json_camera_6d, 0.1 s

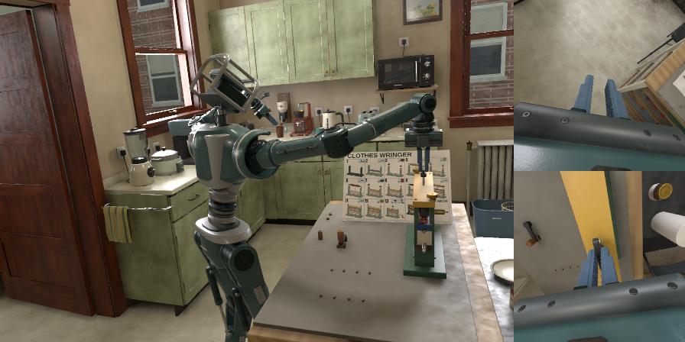R 541 -11 1335, 10 97 23, 93 -1 -37, 7. L 96 -260 2214, 69 63 35, 29 20 -93, 20. Base. Camera 655, -10 -97 -23
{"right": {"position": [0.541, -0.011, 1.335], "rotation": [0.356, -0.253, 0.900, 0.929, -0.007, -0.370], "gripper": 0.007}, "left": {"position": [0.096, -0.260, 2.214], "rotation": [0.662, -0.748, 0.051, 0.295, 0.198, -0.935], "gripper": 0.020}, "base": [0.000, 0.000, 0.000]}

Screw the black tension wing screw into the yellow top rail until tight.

{"right": {"position": [0.541, -0.007, 1.336], "rotation": [0.356, -0.254, 0.899, 0.929, -0.008, -0.370], "gripper": 0.005}, "left": {"position": [0.095, -0.260, 2.215], "rotation": [0.662, -0.748, 0.051, 0.295, 0.198, -0.935], "gripper": 0.020}, "base": [0.000, 0.000, 0.000]}
